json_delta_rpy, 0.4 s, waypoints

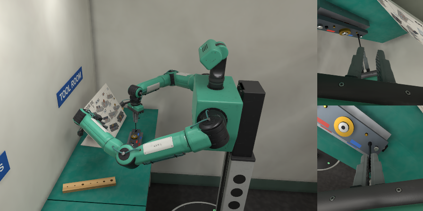R 494 -288 143, 0 0 -100, 73 -68 0, 4. L 654 -121 195, -36 -68 -64, 67 -67 33, 22. Base. Camera 247 1253 1071, 6 -88 -46, -100 -8 3

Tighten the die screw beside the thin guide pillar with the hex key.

{"right": {"position": {"x": -0.9, "y": 0.3, "z": 0.4}, "rotation": {"roll": 0.0, "pitch": -0.2, "yaw": 24.8}, "grip": 0.00}, "left": {"position": {"x": 0.0, "y": -0.2, "z": 0.4}, "rotation": {"roll": 0.5, "pitch": -0.1, "yaw": 0.0}}, "base": {"forward": 0.2, "left": 0.0, "turn_left": 0.0}}
